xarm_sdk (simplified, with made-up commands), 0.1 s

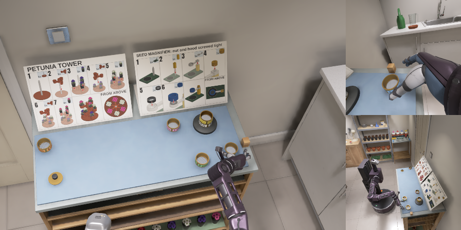R 546 -488 88, 77 4 -64, 6 -100 1, 81, tips 13 -8 104, 20 87 105, 6 87 106, -9 34 55, -18 33 50. Base. Camera -326 -176 1551, 58 -3 -81, 1 -100 5
arm.set_servo_cartesian([546.0, -488.4, 88.4, 179.4, -50.3, 3.9])
arm.set_gripper_position(850)
arm.move_thumb(12.6, -8.1, 104.0)
arm.move_index(20.4, 86.9, 105.1)
arm.move_middle(5.7, 87.4, 105.5)
arm.move_ring(-8.5, 34.0, 55.3)
arm.move_little(-18.1, 32.6, 50.0)
base.move(0.0, 0.0, 0.0)

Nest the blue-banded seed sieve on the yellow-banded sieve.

arm.set_servo_cartesian([548.7, -488.5, 85.5, 179.4, -50.3, 3.9])
arm.move_thumb(12.6, -8.2, 104.2)
arm.move_index(20.3, 86.9, 104.5)
arm.move_middle(5.6, 87.5, 105.5)
arm.move_ring(-8.6, 34.2, 54.9)
arm.move_little(-17.3, 32.6, 49.4)
base.move(0.0, -0.1, 0.0)
